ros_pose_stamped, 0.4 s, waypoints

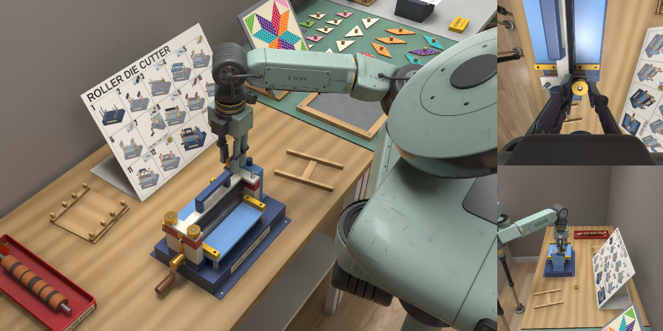R 621 -122 179, 0 0 -100, 100 -1 0, 26. Base. Camera 58 607 1022, 42 -60 -68, -81 -58 1
pose: {position: {x: 0.6212, y: -0.1216, z: 0.1789}, orientation: {x: 0.710, y: 0.704, z: 0.000, w: 0.001}}
gripper: {position: 0.0256}
base: {forward: 0.0000, left: 0.0000, turn_left: 0.000}

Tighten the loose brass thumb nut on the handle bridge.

pose: {position: {x: 0.6212, y: -0.1216, z: 0.1789}, orientation: {x: 0.838, y: 0.545, z: 0.000, w: 0.001}}
gripper: {position: 0.0216}
base: {forward: -0.0001, left: -0.0001, turn_left: 0.000}
